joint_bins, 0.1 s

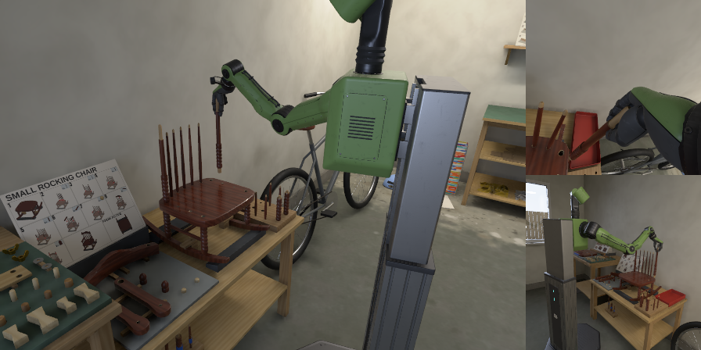R joints 55 30 73 -93 26, 653 -465 478, 5 -5 -100, 70 -71 7, 4, tips 14 36 124, 24 63 126, 6 49 124, -11 42 57. Torso joints 764. Base. Camera 17 917 838, 27 -88 -39, -95 -31 3

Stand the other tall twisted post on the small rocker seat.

129 124 122 135 124 0 128 128 128 128 128 128 128 128 128 128 128 128 128 128 128 128
